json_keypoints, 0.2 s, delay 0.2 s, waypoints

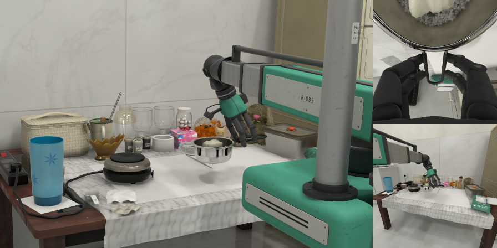R 714 -179 136, -9 -43 -90, 98 -20 0, 31, tips 19 -23 146, 18 23 146, -18 26 147, -18 -25 146. Camera -728 813 552, 86 -47 -21, -47 -88 3
{"arm": {"points": [723.9, -128.1, 244.5, 688.6, -174.2, 136.5, 738.4, -184.4, 136.5], "thumb": [18.5, -23.4, 146.3], "index": [18.4, 23.4, 146.4], "middle": [-18.4, 25.6, 146.6], "ring": [-18.4, -25.5, 146.2]}}

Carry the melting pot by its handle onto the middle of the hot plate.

{"arm": {"points": [723.5, -130.0, 267.5, 696.3, -175.4, 158.4, 731.0, -182.5, 158.4], "thumb": [18.4, -17.2, 144.4], "index": [18.4, 14.9, 143.5], "middle": [-18.4, 13.6, 143.6], "ring": [-18.4, -13.7, 142.9]}}
